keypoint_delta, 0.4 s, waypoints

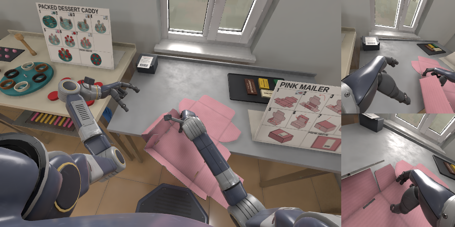R 55 650 368, -22 97 10, 27 -3 96, 67, tips 10 5 123, 24 88 126, 6 87 125, -10 40 66, -21 39 59. L -179 517 422, 73 65 -21, -27 0 -96, 96, tips 15 12 123, 24 -106 124, 6 -106 125, -10 -41 66, -21 -39 59. Base. Head 10 57. Camera 1429, 0 83 55, 100 0 0

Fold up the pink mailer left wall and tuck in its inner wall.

R496509534511499506484499480t504510501i500500500m500501501r500500500l500500501 L500501502500499503498499495t500500500i500500500m500500500r500500499l500500500 B500500500
